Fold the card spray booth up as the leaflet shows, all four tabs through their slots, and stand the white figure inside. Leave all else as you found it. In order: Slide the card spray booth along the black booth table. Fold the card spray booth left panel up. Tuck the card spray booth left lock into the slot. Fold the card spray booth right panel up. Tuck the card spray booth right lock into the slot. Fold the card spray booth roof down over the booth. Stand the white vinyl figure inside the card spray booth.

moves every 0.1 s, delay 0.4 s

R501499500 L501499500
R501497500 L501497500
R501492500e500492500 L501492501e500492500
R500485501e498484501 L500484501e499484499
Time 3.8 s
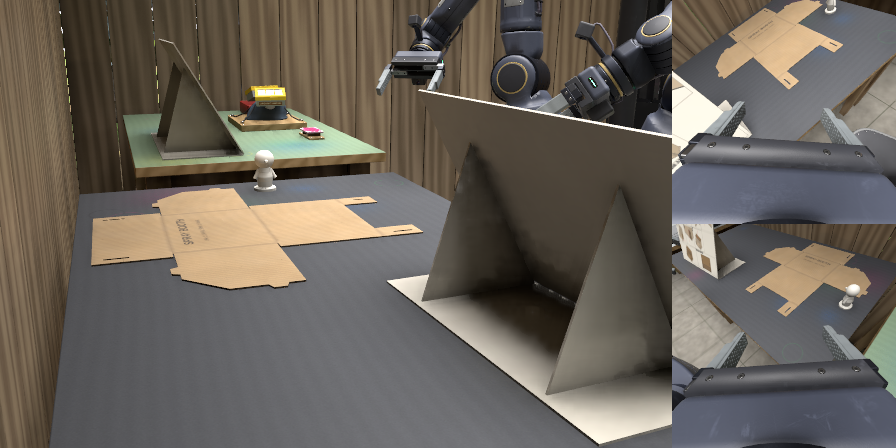C516 R539539642463552423410502545110e604448661 L577544526421560516539529587110e675454538

R500478501e500479500 L500477501e500478500
R501473500e505478497 L501473500e503478503
R501473500e505478497 L501473500e503478503
R501476500e501478499 L501476500e501478501
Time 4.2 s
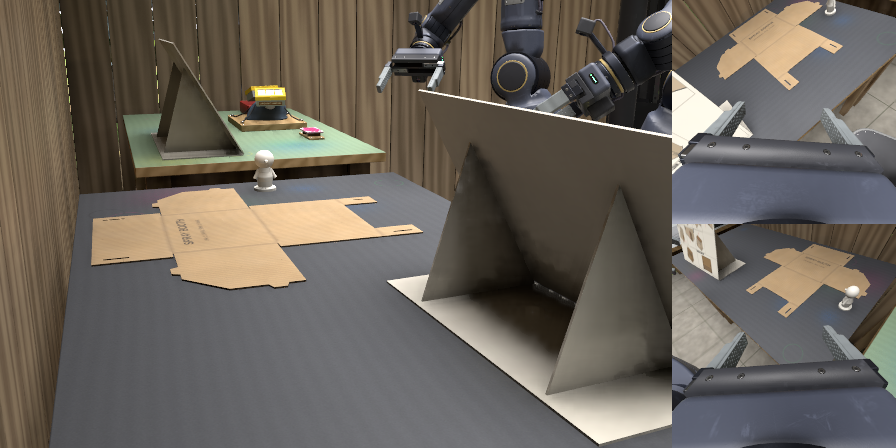C516 R539537642463552423410502545110e604447660 L578542526421560516539529587110e675453538

R501479501e498478501 L500479500e499479499
R501479501e499478501 L501479500e499478499
R501478500e499478501 L501478500e500478500
R501478500e500478500 L501478501e500478500
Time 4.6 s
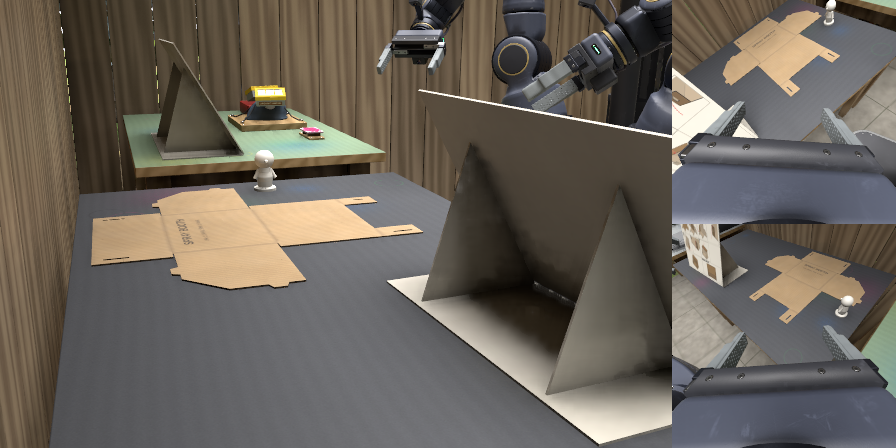C516 R539526642463552423411502545110e606438659 L577531526421560516539529587110e676444539

R500478500e500478500 L501478500e500478500
R500480501e498479501 L501480500e498479499
R501486500e494481504 L500486500e496481496
L500494501
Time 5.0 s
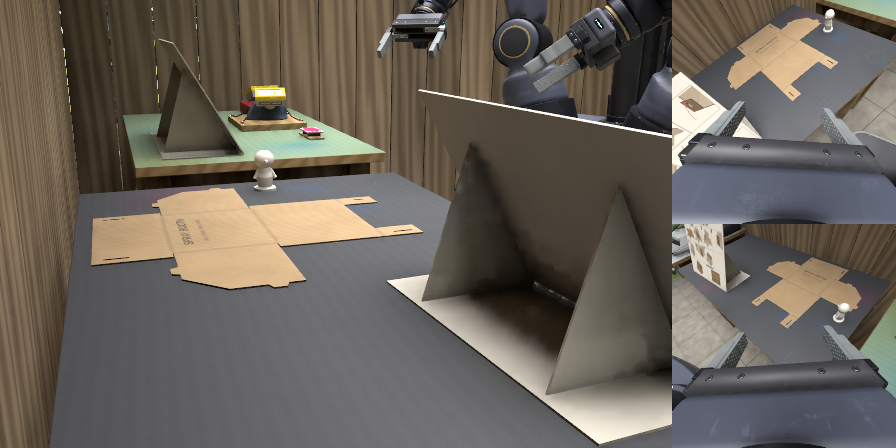C516 R539518642463552423410502544110e605429660 L577523526421560516539529587110e676434539

hold
hold
hold
hold
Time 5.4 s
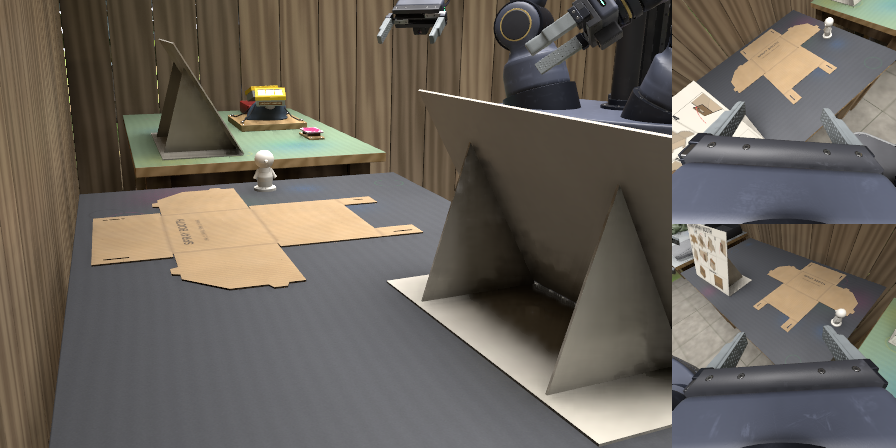C516 R540510642463552423410502545110e604420660 L577515526421560516539529587110e675426538

R500499501 B500501499
B503505493
B507512482
B513520468
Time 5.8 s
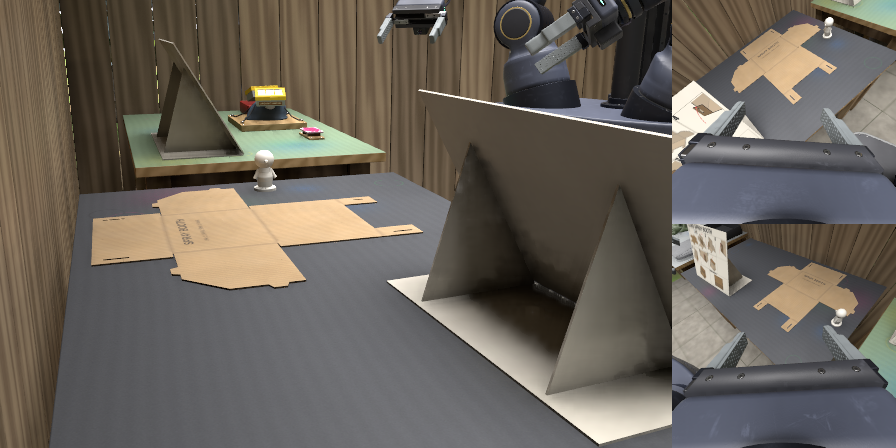C516 R540510642463552423410502545110e604420661 L577515526421560516539529587110e675425538

B518527457
R501499498 B522533446
B526538438
B530544429
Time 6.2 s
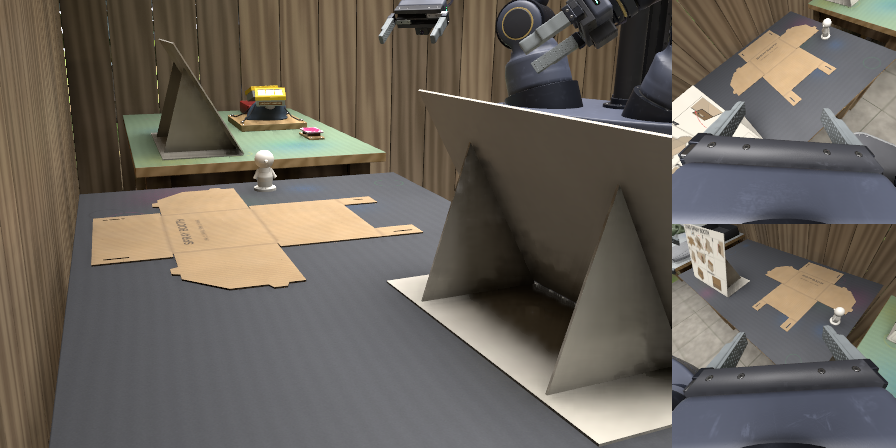C516 R541510643460552424412502548110e605420659 L575515525422560518542529586110e673425535

B532547425
B534549420
B535549419
B534548422
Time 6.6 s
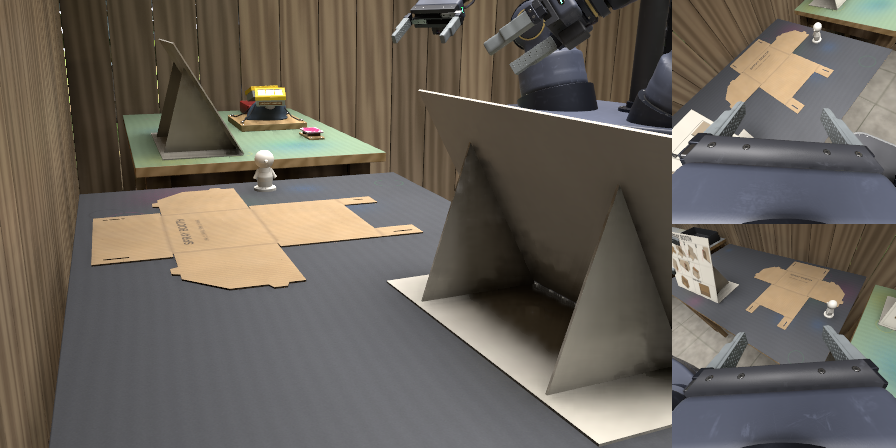C516 R547510642448552432421502561110e613420649 L562515521426560531556529578110e662425516

B532547424
B529543430
B526538437
B522532447
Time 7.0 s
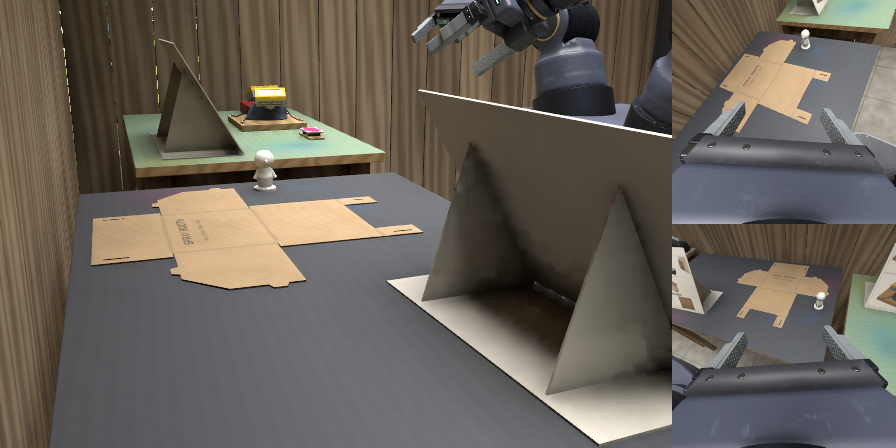C516 R555510640436552444435502576110e621420633 L545515518434560545570529565110e639425492

B517527457
B512519471
B507510484
hold
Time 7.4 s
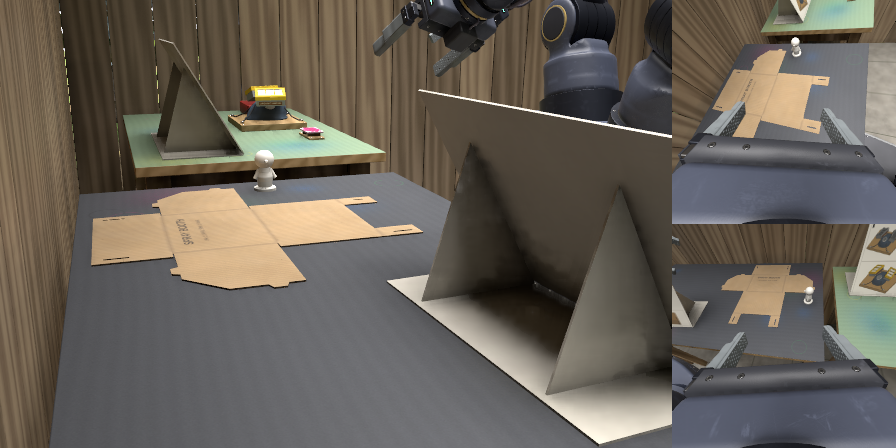C516 R563510637425552460453502588110e626420616 L526515520445560559583529548110e615425475

hold
hold
hold
hold
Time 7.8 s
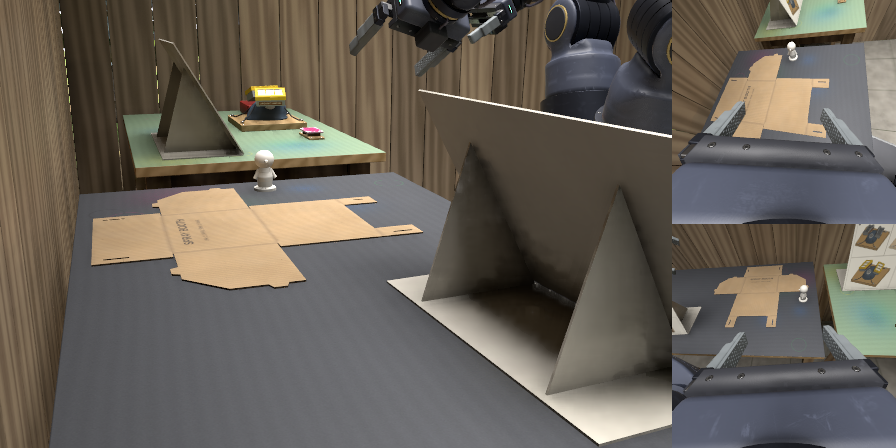C516 R565510635422552465460502592110e627420608 L519515522450560563586529541110e602425469

L500499499
L494500498500498500500
L482501493500494500500
L468503488499489500500
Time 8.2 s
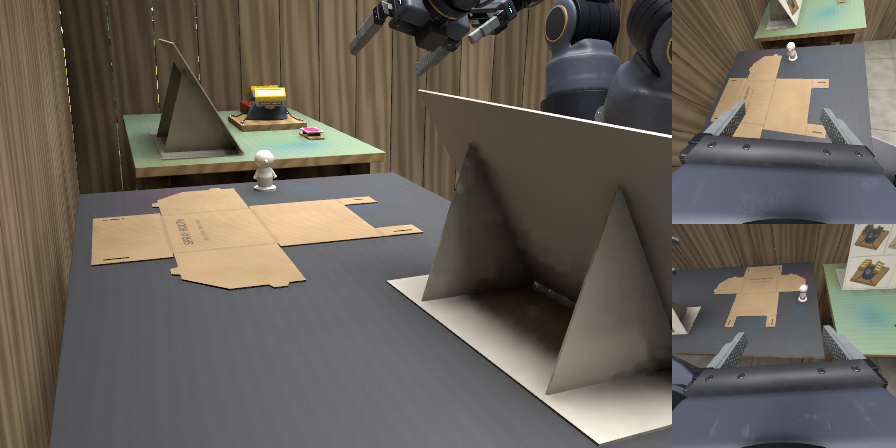C516 R565510636422552465460502592110e627420608 L520515522450560563586529541110e602425469

L455506482499485500500
L445509476500481499500e467512498
L439514470500477498500e462516495
L435519463501473496500e458521495
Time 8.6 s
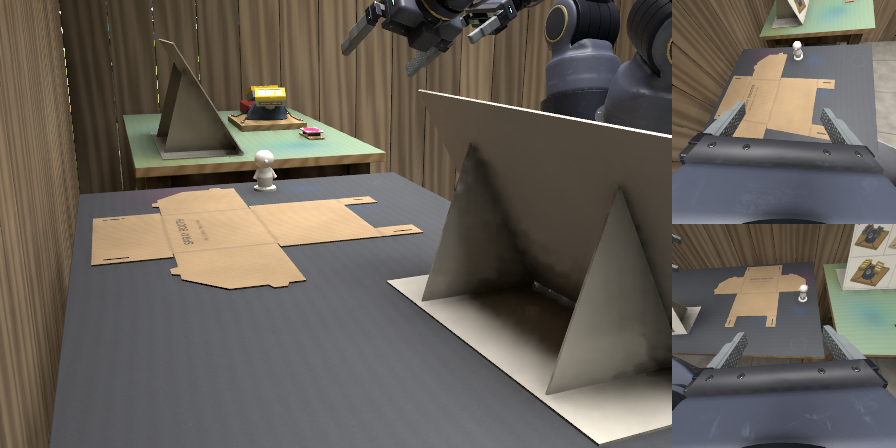C516 R565510636422552465460502592110e627420608 L515516520447560560584529546110e600425469

L437525460502471494500e456526494
L440533455504468492500e454532492
L448541453505467490500e455537491
L458547453506467487500e458541489
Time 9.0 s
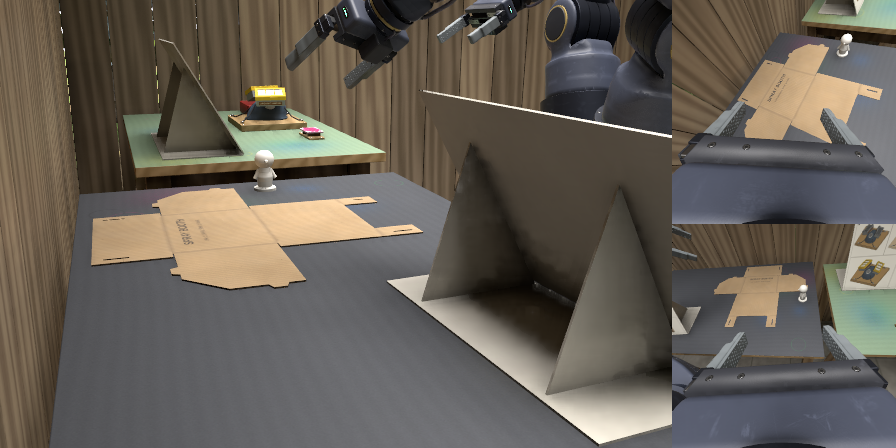C516 R565510636422552465460502592110e627420608 L491521510433562542568527568110e587430469

L471551458507469485500e463543489
L482555462509470484500
L492555469510472484500
L500552476509476484500
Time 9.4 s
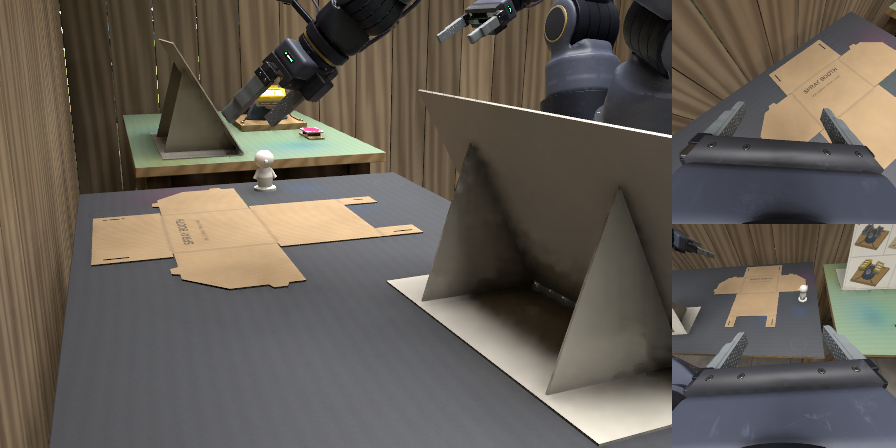C516 R565510636422552465460502592110e627420608 L468536492429569515534515593110e568443466

L506546483509480485500
L509539488508483487500
L509530492507487490500
L507519496505492494500
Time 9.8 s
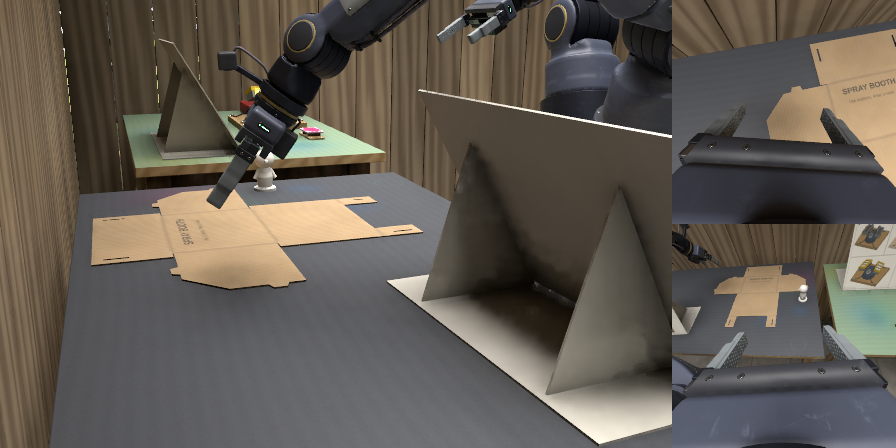C516 R565510636422552465460502592110e627420608 L461559478445584499495498600110e554461461

L504509498503496497500
hold
hold
hold
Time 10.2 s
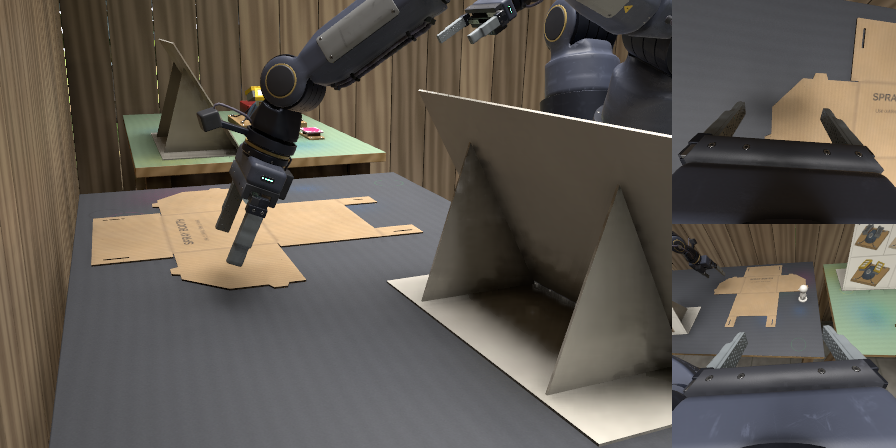C516 R565510636422552465460502592110e627420608 L463575473461592498472490596110e549474459

hold
hold
L501498501
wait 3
R495504493501498500470 L501499500500500500460
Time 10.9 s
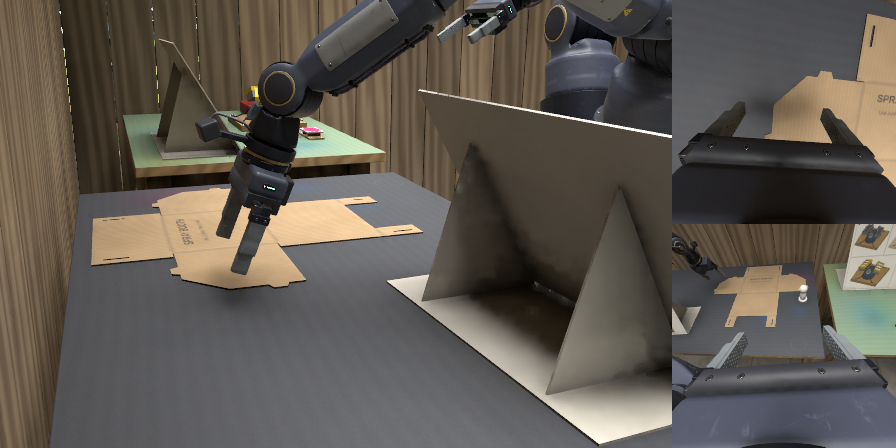C516 R565510636422552465460502592110e627420608 L464576473463593499470489595110e548477458

R488509485501495499500 L501499500500500500460
R482512478502493498500 L501499500500500500460
R479514476502492498500
R474518470503490498500
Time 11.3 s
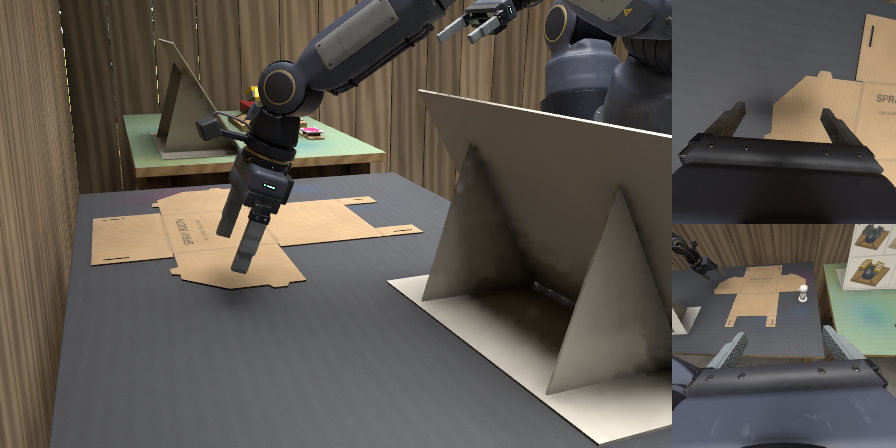C516 R565510636422552465460502592110e627420608 L464576473463593499470489595110e548476458

R471520467503489498500 L501499500500500500460
R470521465503488498500 L501499500500500500462
R469521464503488498500
R468521464504488498500
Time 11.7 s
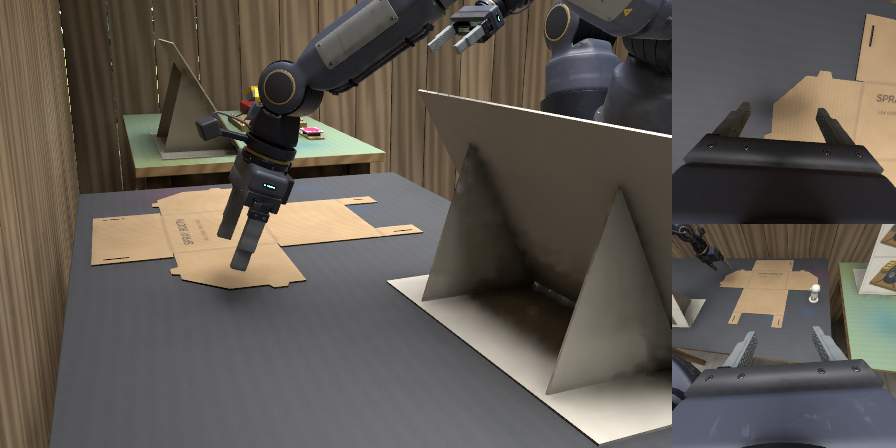C516 R556516626428555458450500587080e627420612 L464576473463593499470489595089e548476458

R469521465504488498500
R469521465503488498500
R469521464503488498500
R469521464504488498500
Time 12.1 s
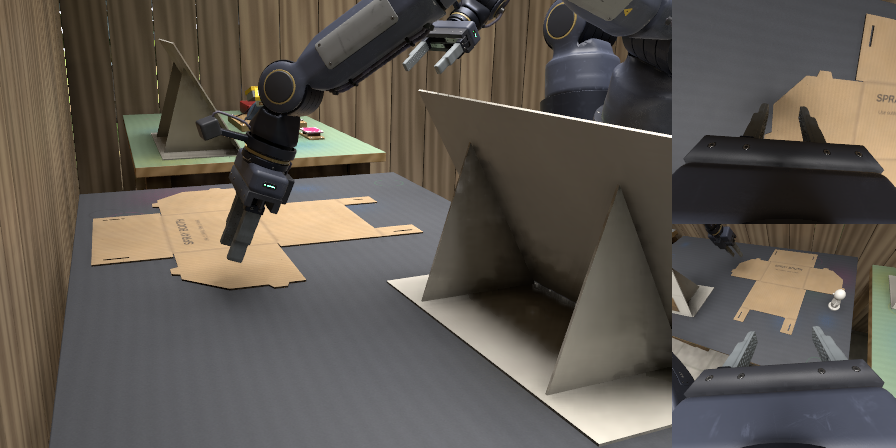C516 R543525611438560449436499577080e621424626 L464576473463593499470489595044e548476458

R470520466504488498500
R468521465503488498500
R468521466503488498500
R469521466503488498500
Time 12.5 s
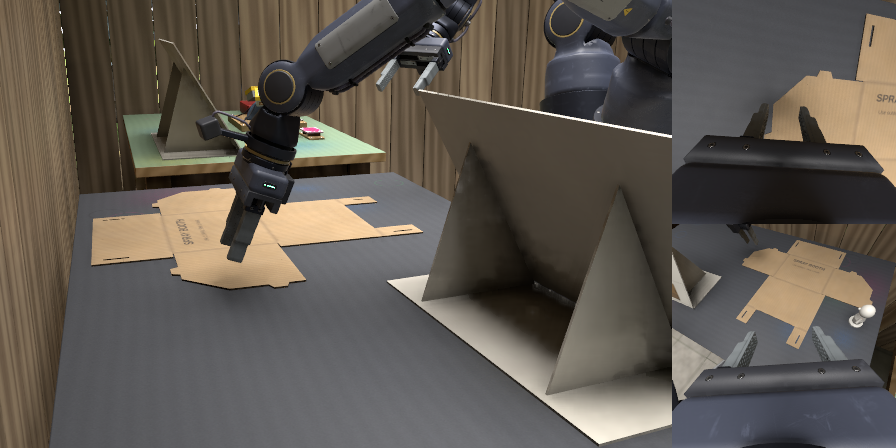C516 R531533598448564443425498566080e606431640 L464576473463593499470489595044e548476458

R470521465504488498500
R470521465504488498500
R469521466504489498500
R470522468503489498500
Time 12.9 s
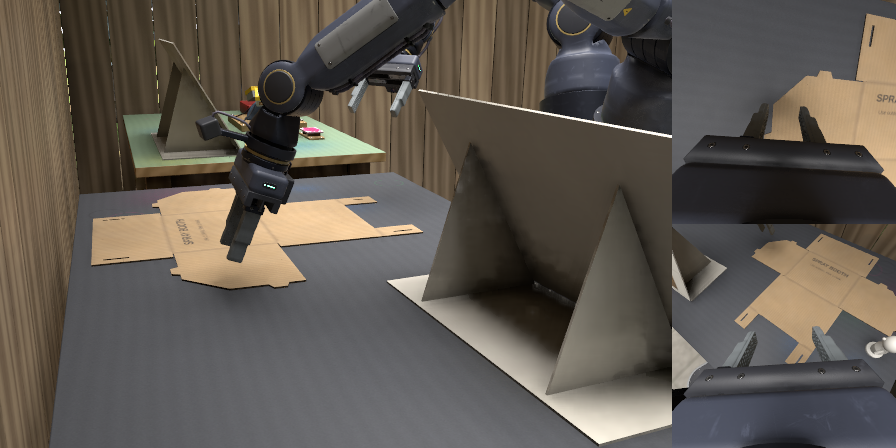C516 R517543582463568437413497549080e585441642 L464576473463593499470489595044e548476458

R470524468503489498500
R473529473503492498500
R475535476502494499500
R479541482
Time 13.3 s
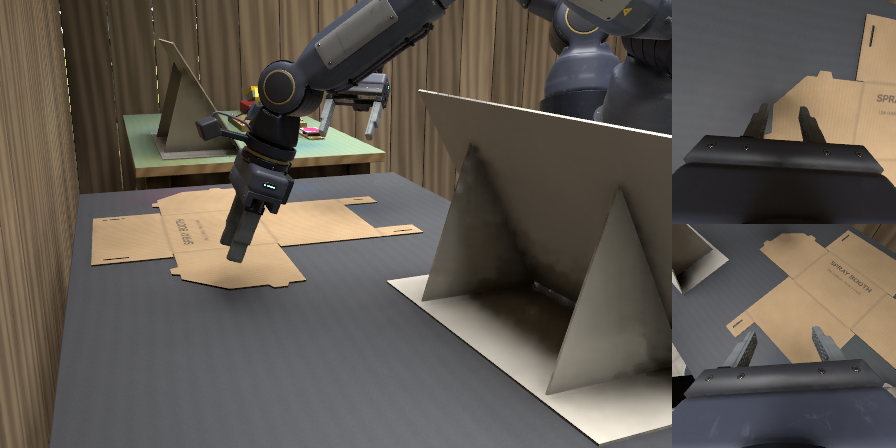C516 R503553567476573436406498533080e565449630 L464576473463593499470489595044e548476458

R482542487500499500500
R488535492
R492525495
R496512498
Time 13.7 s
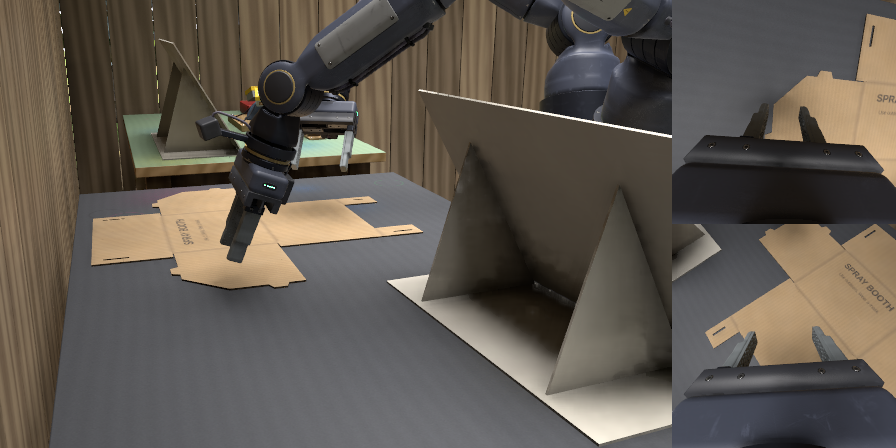C516 R492567555486576436402500522080e549462617 L464576473463593499470489595044e548476458

hold
hold
hold
hold
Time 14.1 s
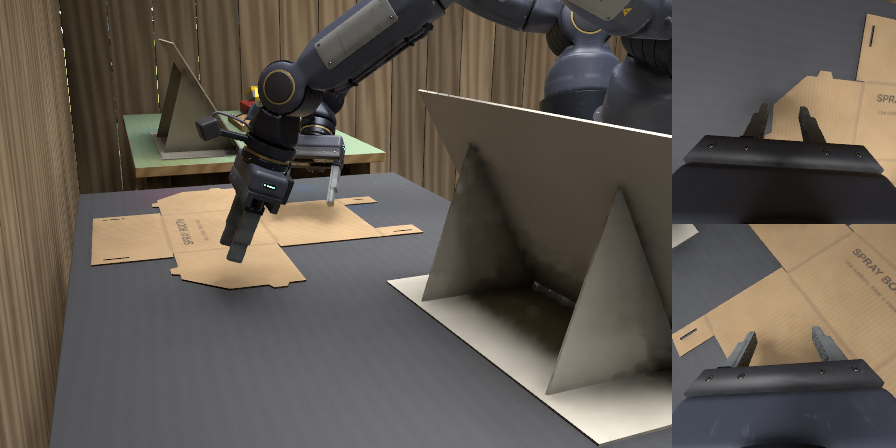C516 R486580552487576436402501521080e542476612 L464576473463593499470489595044e548476458

hold
hold
R502498501
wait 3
R500505500 L501507500
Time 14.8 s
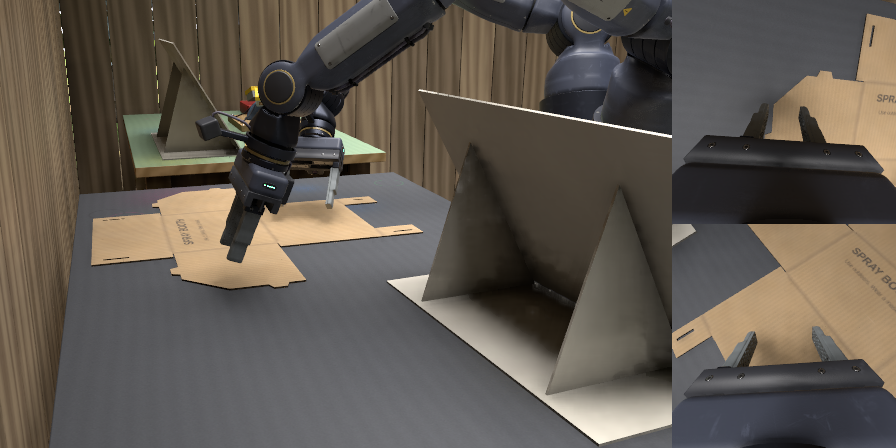C516 R486580552486575436402500522080e541477612 L464576473463593499470489595044e548476458

R500510499 L501514500
R501513499 L501520500
R501511500 L500520501
R501509501 L500517502
R500507501 L500511503
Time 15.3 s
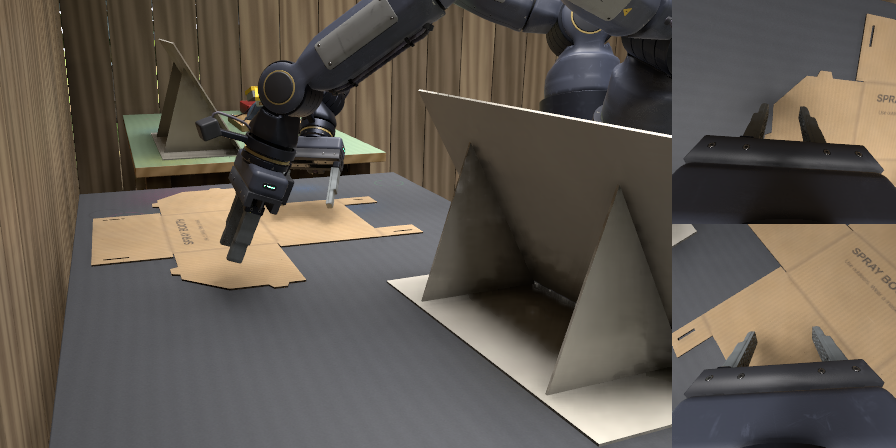C516 R486581552486575436402500522080e541477612 L464577473463593499470489595044e548477458

R501505501 L500505505
R502505500 L499501507
L498500508
L498498508
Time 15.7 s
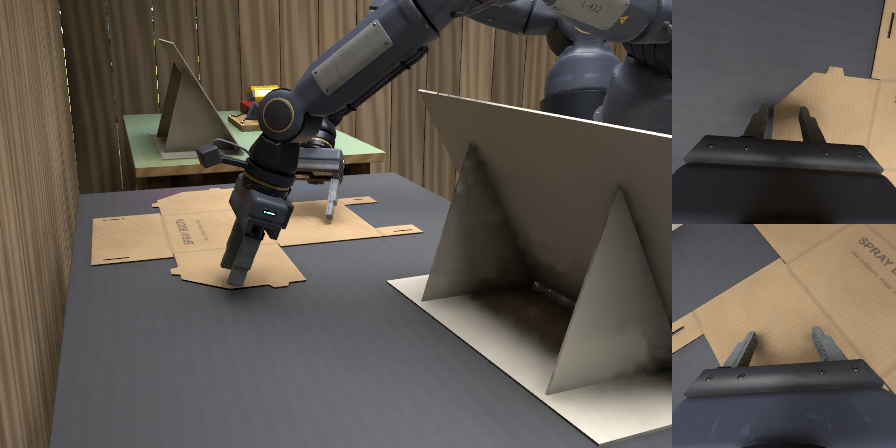C516 R486586552486575436402500522080e540481612 L464585473463593499470489595044e546482459

L499495506
R502505500 L500489506
L500480507502500499500
L500473508502500497500
